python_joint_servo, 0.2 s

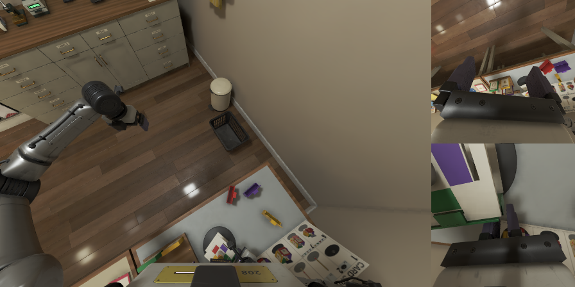R joints -20 37 -78 111 -20 -63 35, -21 -113 119, 11 14 -98, 78 -63 0, 16. L joints 52 55 -56 106 70 -97 43, 494 325 443, 0 0 -100, 0 -100 0, 94. Torso joints 672. Base. Camera 215 0 985, 35 0 -94, 0 -100 0
right.servo_j([-0.357, 0.647, -1.354, 1.940, -0.346, -1.103, 0.619])
right.gripper.move(0.016)
left.servo_j([0.904, 0.956, -0.974, 1.844, 1.225, -1.690, 0.754])
left.gripper.move(0.094)
torso.move(0.672)
base.move(0.000, 0.000, 0.000)

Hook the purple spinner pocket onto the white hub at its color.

right.servo_j([-0.369, 0.662, -1.355, 1.969, -0.354, -1.116, 0.620])
